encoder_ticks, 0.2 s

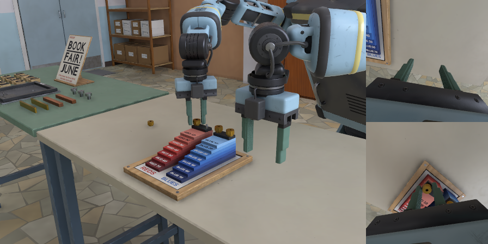R joints 133 4 -123 66 -59 71 160, 583 -36 92, 0 -1 -100, -95 31 0, 27. L joints 124 42 -98 74 97 -90 52, 600 311 136, 0 -1 -100, -33 94 -1, 66. Torso joints 425. Base. Camera 994 852 434, -36 -87 -33, -92 40 -5
3563,2090,645,2804,1378,2857,3866,27,3460,2523,935,2895,3155,1024,2636,66,425,0,0,2048

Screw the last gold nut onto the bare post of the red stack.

3566,2089,646,2802,1379,2859,3866,34,3460,2523,935,2896,3155,1024,2636,66,425,0,0,2048
